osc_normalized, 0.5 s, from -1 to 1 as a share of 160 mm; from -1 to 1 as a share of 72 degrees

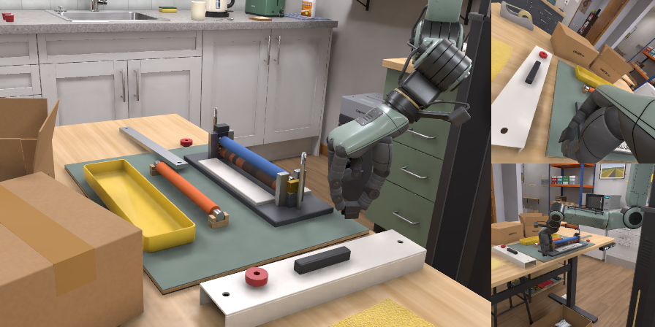R 377 327 57, 3 0 -100, 100 -2 3, 11, tips 19 34 148, 21 74 150, 8 54 76, -14 51 67. Base. Camera 714 1079 421, -19 -91 -36, -98 18 5

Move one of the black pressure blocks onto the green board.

[-0.002, -0.006, -0.073, 0.031, -0.004, -0.022, 1.00, 0.000, 0.000, 0.000, 0.000, 0.000, 0.000, 0.000, 0.000, 0.000, 0.000, 0.000, 0.000, 0.000, 0.000, 0.000]
